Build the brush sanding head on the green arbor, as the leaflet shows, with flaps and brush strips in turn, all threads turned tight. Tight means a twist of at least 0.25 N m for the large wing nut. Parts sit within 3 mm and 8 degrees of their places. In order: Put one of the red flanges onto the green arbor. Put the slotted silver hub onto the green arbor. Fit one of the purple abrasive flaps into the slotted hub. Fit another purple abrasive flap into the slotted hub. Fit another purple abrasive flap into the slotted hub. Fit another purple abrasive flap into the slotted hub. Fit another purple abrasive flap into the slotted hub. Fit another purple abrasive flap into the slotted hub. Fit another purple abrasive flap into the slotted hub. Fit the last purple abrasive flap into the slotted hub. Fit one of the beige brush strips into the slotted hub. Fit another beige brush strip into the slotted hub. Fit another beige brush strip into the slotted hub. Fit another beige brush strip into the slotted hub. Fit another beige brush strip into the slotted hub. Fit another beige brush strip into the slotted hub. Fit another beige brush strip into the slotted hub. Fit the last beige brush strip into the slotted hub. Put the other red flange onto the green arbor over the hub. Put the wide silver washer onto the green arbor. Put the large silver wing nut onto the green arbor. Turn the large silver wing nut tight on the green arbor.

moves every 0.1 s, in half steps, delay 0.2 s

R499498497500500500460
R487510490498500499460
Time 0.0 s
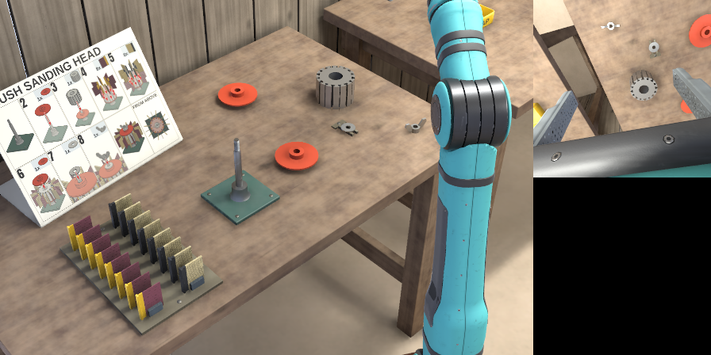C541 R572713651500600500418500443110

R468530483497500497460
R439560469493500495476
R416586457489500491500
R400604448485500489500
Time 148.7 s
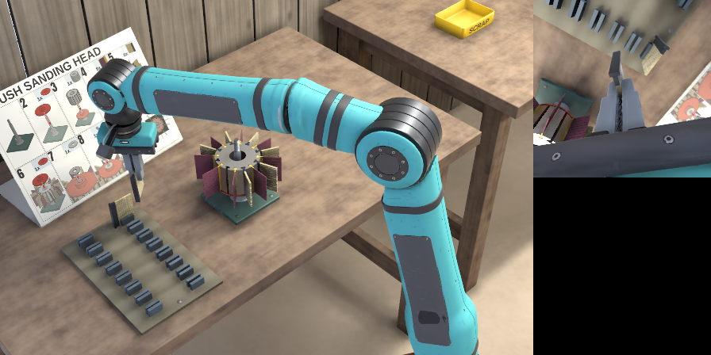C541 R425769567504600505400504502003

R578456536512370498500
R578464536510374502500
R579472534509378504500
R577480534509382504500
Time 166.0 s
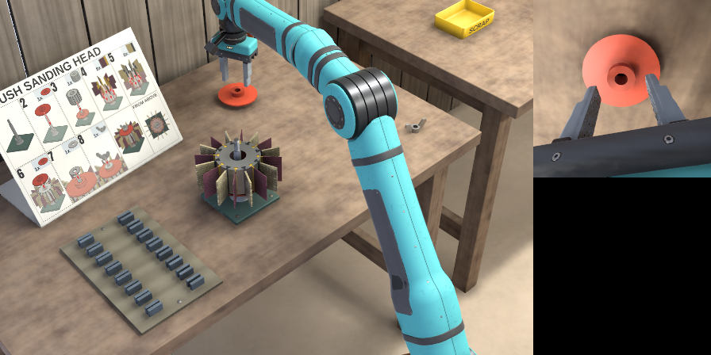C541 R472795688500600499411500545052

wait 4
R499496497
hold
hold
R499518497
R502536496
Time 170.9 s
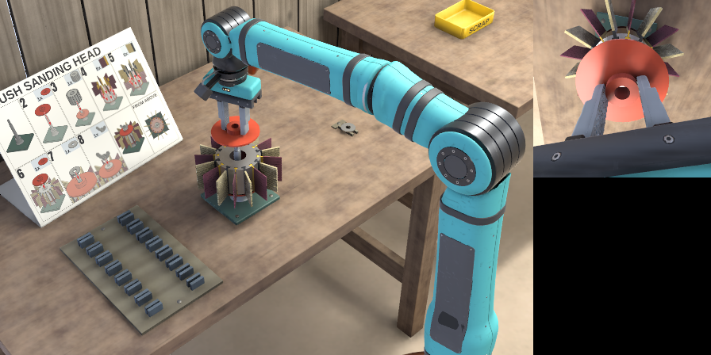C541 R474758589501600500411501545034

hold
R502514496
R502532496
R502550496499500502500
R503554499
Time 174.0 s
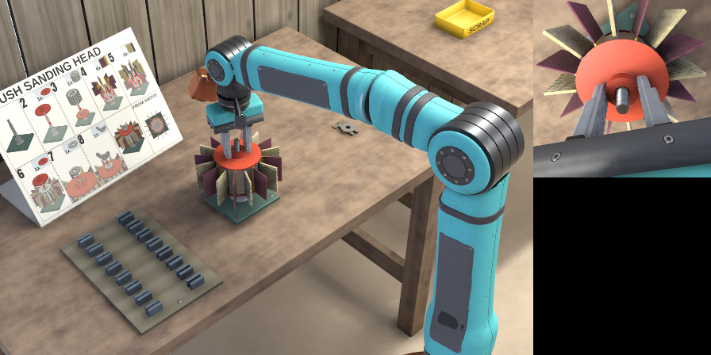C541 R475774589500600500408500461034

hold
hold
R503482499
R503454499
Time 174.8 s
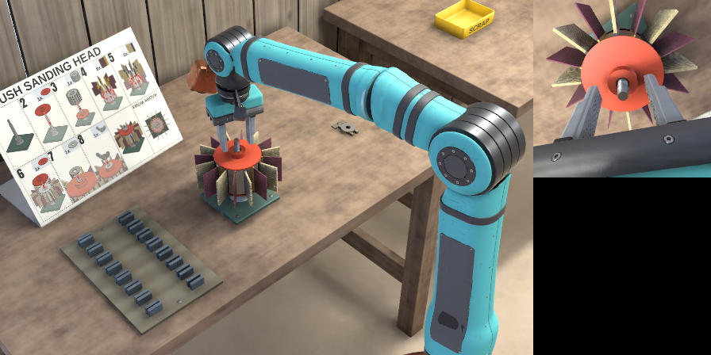C541 R475767589500600500408500461050

R600482588500488500500
R619508605500486500500
R626528610500484500500
R627540612500484500500
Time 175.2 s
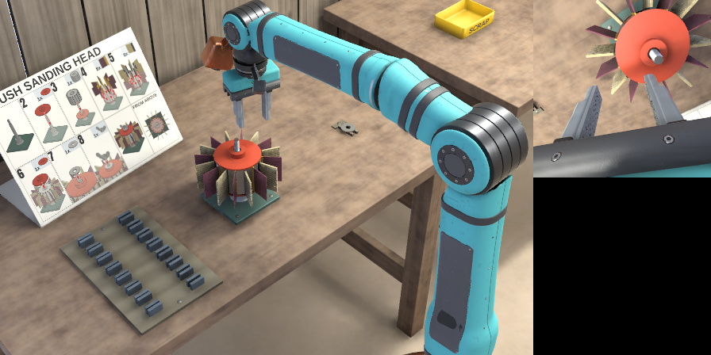C541 R486759600500600500410500457050

R625550612501484498500
R624556609503484499500
R622562608503482499500
R621568606503482499500
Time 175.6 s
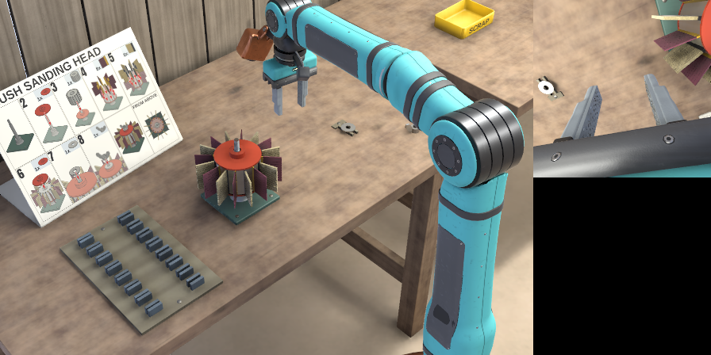C541 R507766618499600499414499449050

R617576604501484498500
R614584601501484498500
R605592593501486498500
R589600578503486499500
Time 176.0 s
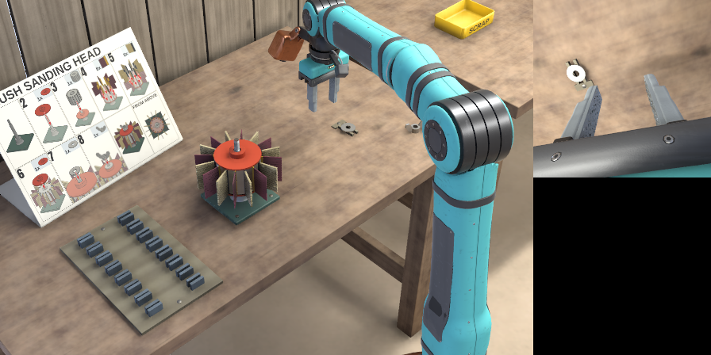C541 R527778636499600499419499441050

R563596556503490499500
R537580530
R515554511
hold
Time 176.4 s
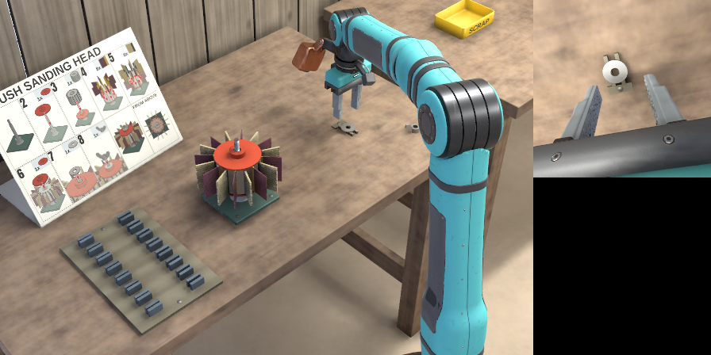C541 R541794649499600499424499435050

hold
hold
hold
hold
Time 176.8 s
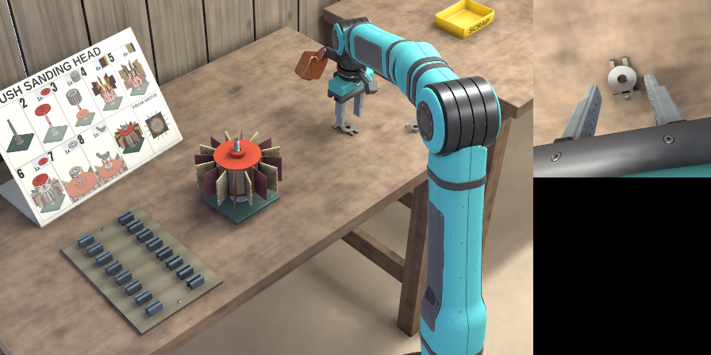C541 R542799649500600500424500435050

hold
R497498497
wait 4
R501518498
R501536498
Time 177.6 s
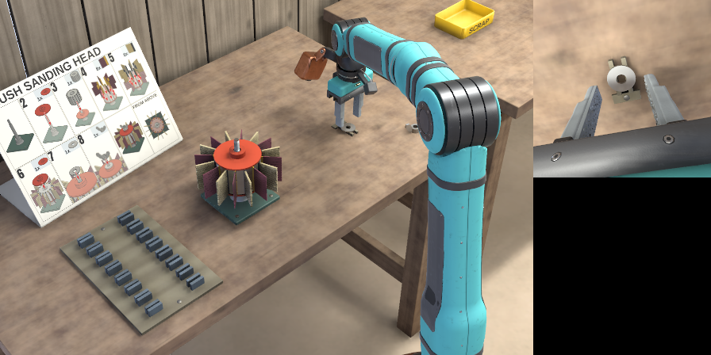C541 R542799649500600500424500435050

R501542498
R499532497
R499514497
R499504497500500500481
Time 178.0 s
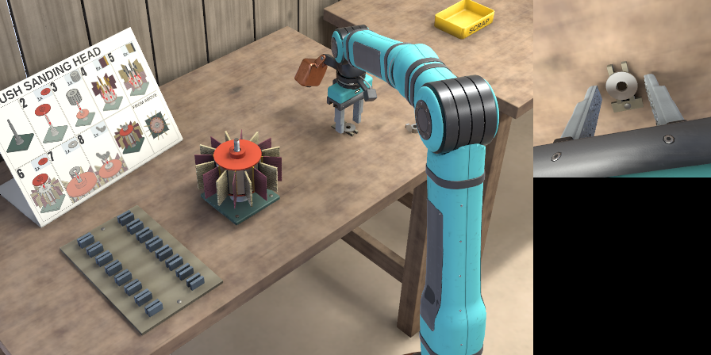C541 R542804649500600500424500435050

hold
hold
hold
R499492497
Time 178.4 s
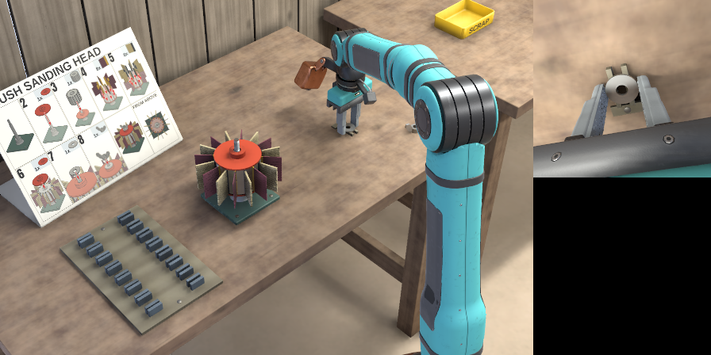C541 R542806649500600500424500435035

R498468495500500500495
R491440490
R467410469
R439394443
R410394418
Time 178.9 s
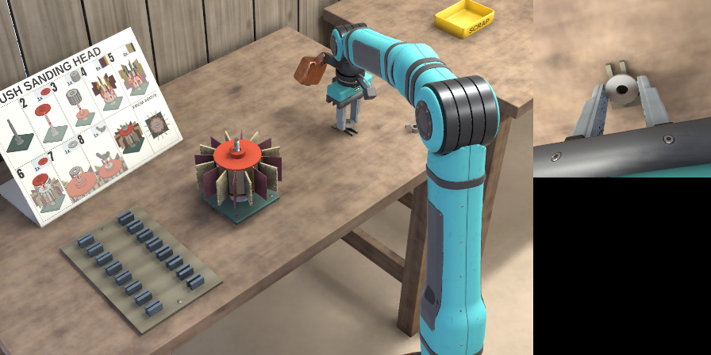C541 R541800649500600500424500435035

R395400403
R385414395500500500500
R381422391
R378428387
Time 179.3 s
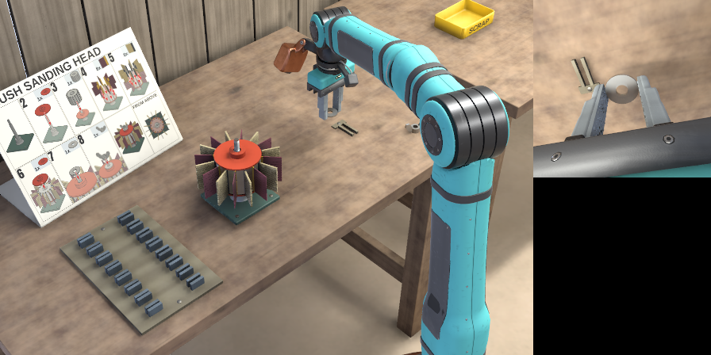C541 R527784636500600500424500435035

R378432387
R376438386
R377442385
R375446384
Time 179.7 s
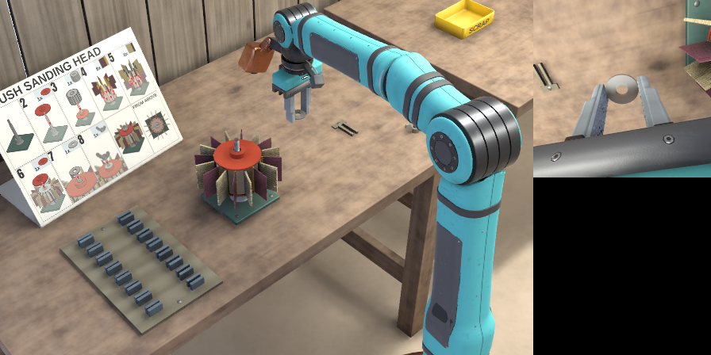C541 R507772618501600501424501435035

R376452386
R385462395
R403478410
R434498439
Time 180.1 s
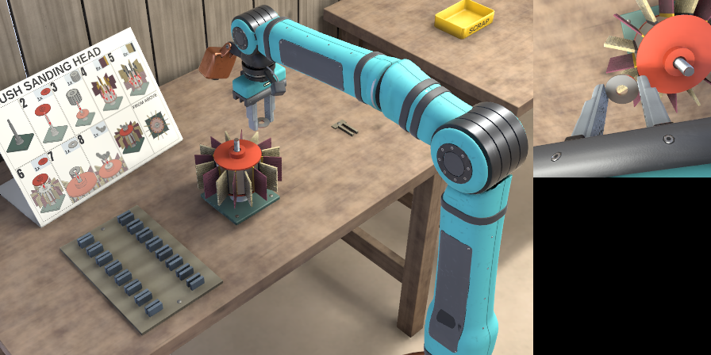C541 R486763599501600501424501435035

R464514466
R486516486
hold
hold
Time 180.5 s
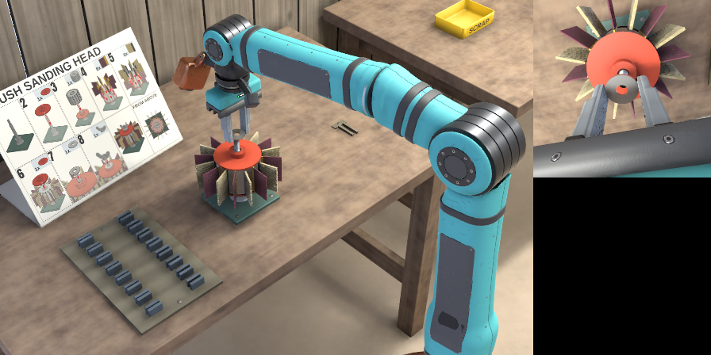C541 R475763589500600500424500435035

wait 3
R504498502
hold
hold
R503498499
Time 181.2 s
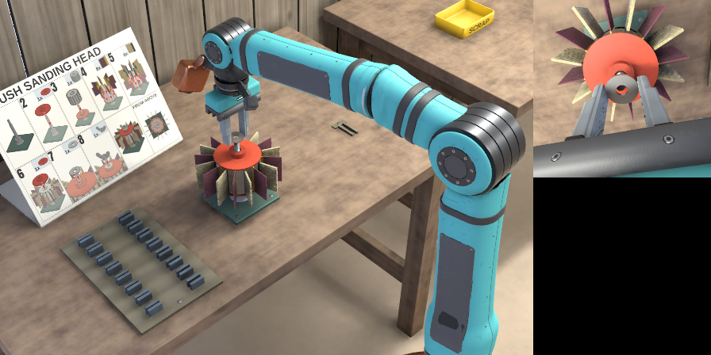C541 R474764589500600500424500435035

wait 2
R503500499
R503504499501500498500
R503506499499500497500
R503506499
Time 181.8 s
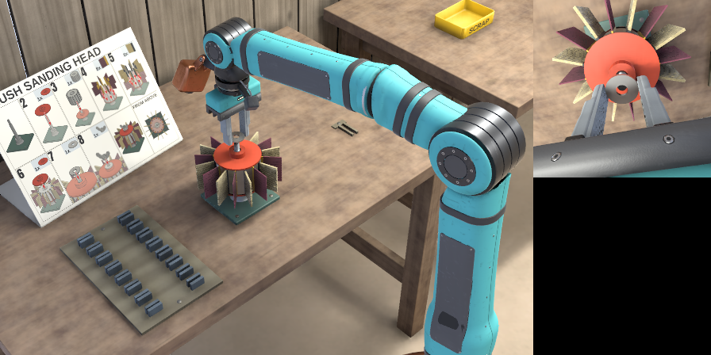C541 R475764589500600500424500435035

R503506499
R503508499
R501510498
R501512498
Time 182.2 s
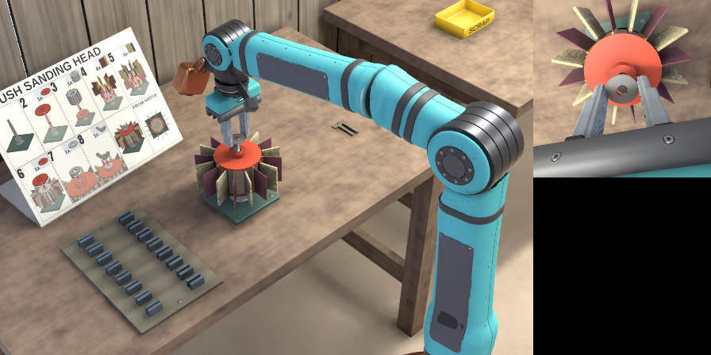C541 R475766589501600499424501435035

R501512498
R503512499
R503512499
R503512499
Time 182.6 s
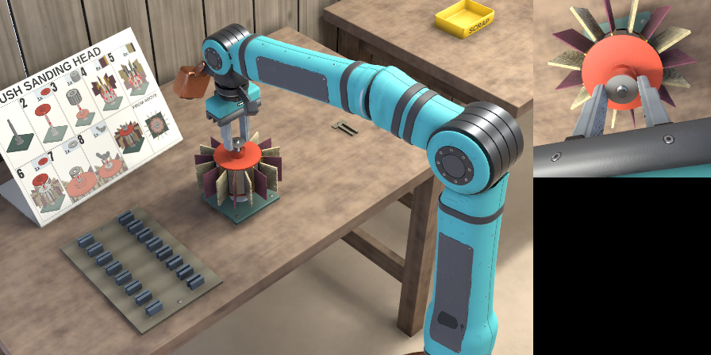C541 R475768589501600499424501435035

R503512499
R503512499
R503510499
hold
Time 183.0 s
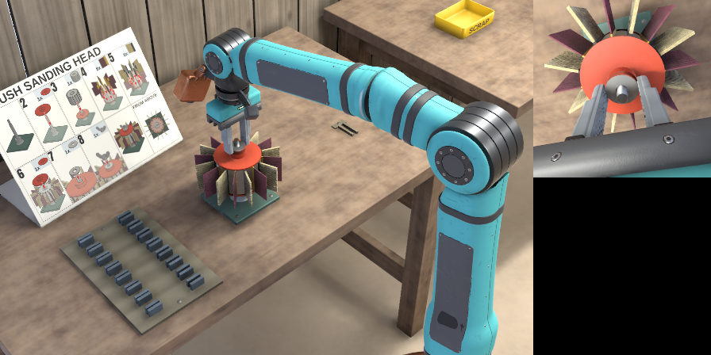C541 R475770589501600499424501435035

hold
hold
R501498498500500500513
hold
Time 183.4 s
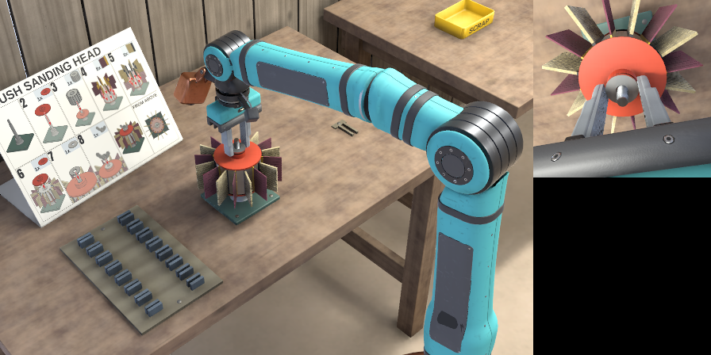C541 R475772589501600499424500435035

hold
hold
R503492499
R503468499
R504442500
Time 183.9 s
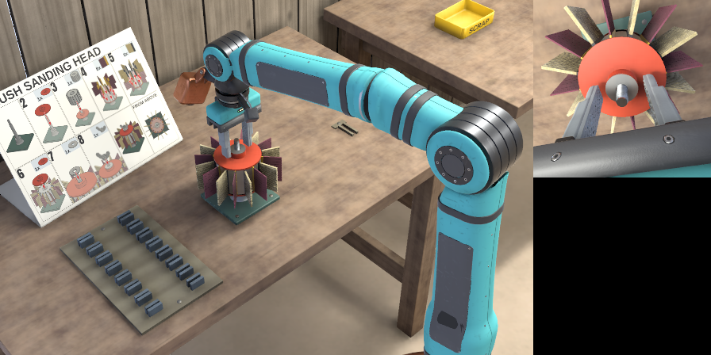C541 R475772589501600499424500435048

R517424507500496500500
R536426517500490500500
R575446539500476500500
R612468559500462500500
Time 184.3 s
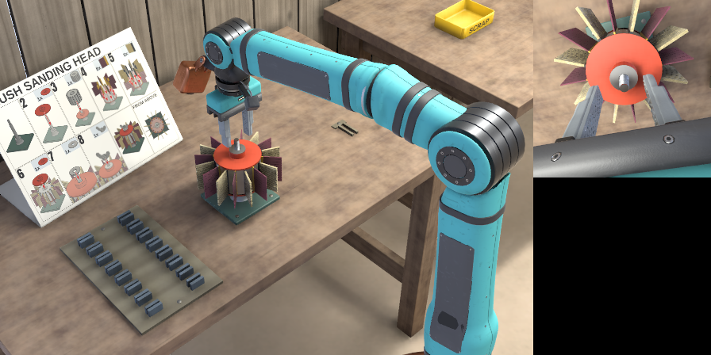C541 R475765589501600499424500435048

R640490575500452500500
R651506579500448500492
R653516580502446501500
R653524580502446501500
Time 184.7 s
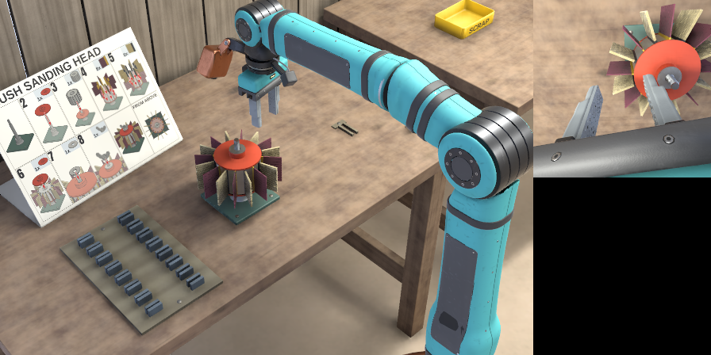C541 R494758599501600499440500420048

R651530579502448501500
R651536579501448498500
R649540578501448498500
R649544578501448498500
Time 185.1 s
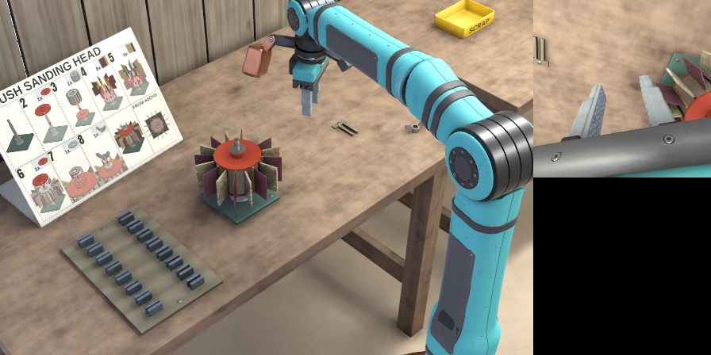C541 R519762613500600500467500406040

R648546578501448498500
R648548578501448498500
R648554578501448498500
R646558577501448498500
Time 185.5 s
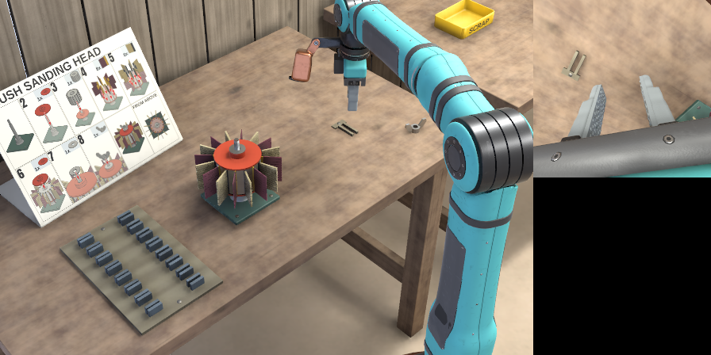C541 R543769626499600500497500400040

R642566575501448498500
R636572573501450498500
R621582564501456498500
R600586552501464498500
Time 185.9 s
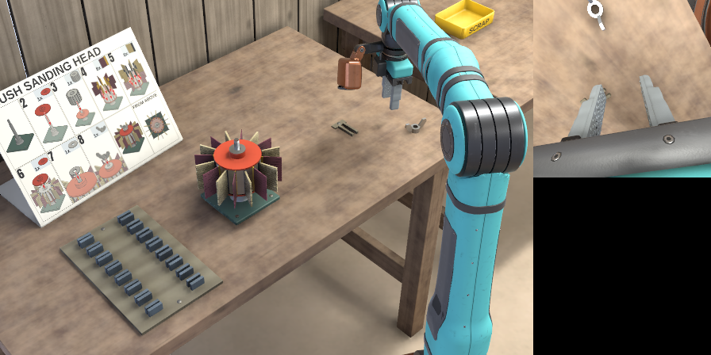C541 R567779639499600500527500404040

R564578533501478498500
R533562514
R509536504
hold
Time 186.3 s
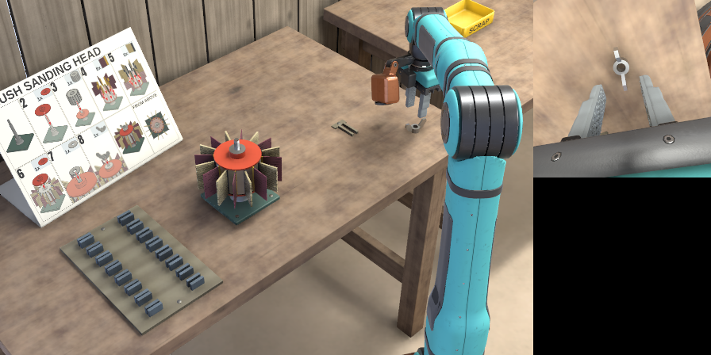C541 R583793647499600500545500411040

R499502497
hold
hold
hold
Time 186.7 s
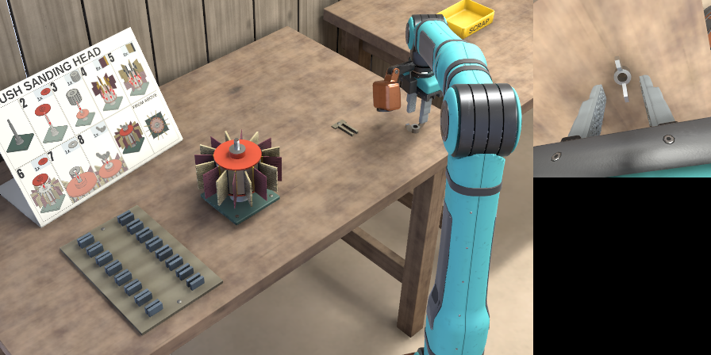C541 R584796647500600500545500411040

hold
hold
R497496497
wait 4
R499528497
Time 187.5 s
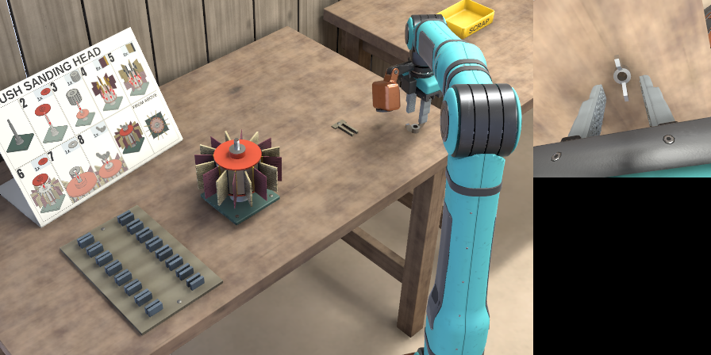C541 R583796647500600500545500411040

R499554497500502500500
R499564497
R501548498
R502524496
R502508496500502500460
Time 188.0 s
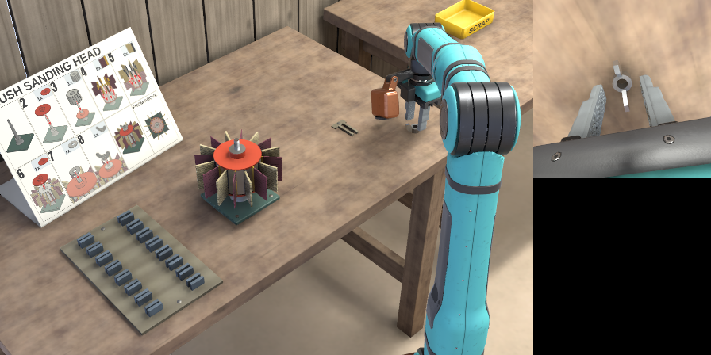C541 R583803647500600500545500411040

R499500497
hold
hold
R499492497
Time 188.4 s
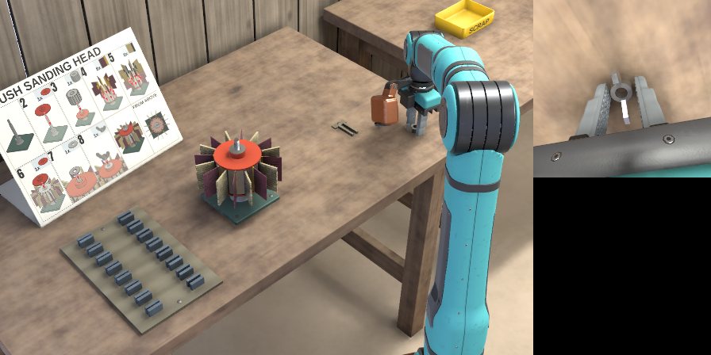C541 R583807647500600500544500410022

R497470497
R488442493
R458416476
R421404455
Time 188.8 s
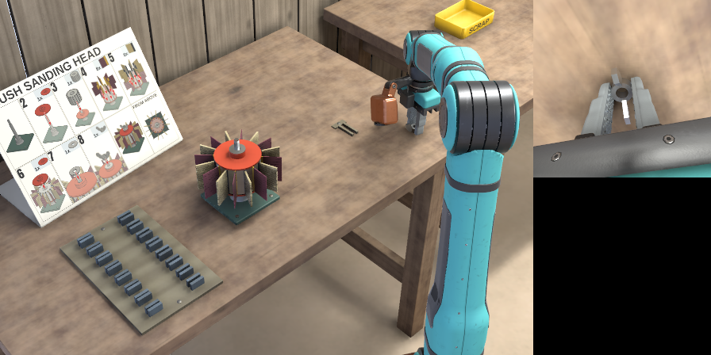C541 R583806647500600499544500410022

R386406436
R368412426
R357422422
R354430419
